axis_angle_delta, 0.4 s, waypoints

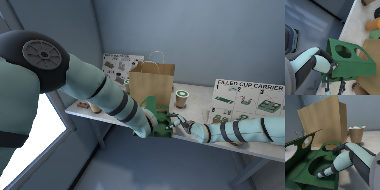R 647 -102 60, 19 81 -56, 98 -17 9, 78, tips 20 -5 105, 18 83 106, 9 89 104. L 593 3 133, 88 -38 -29, 14 -37 92, 0, tips 20 -39 101, 16 -48 104, 4 -43 102. Base. Head 4 22. Camera 199 5 549, 82 7 -56, 7 -100 -2

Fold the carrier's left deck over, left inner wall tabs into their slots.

right position: 0.1 0.0 -0.7; rotation: -0.21 0.98 -0.07 1.0; gripper: 8.1; thumb: -0.7 -0.2 -0.1; index: 0.0 0.3 -0.1; middle: -0.5 -0.2 0.1
left position: -0.1 1.2 -2.0; rotation: 1.00 0.04 0.02 37.0; thumb: -0.5 -2.2 -1.4; index: 0.1 2.1 -1.1; middle: 0.0 0.5 -0.3
base: 0.0 0.0 0.0
head: -0.2 0.0
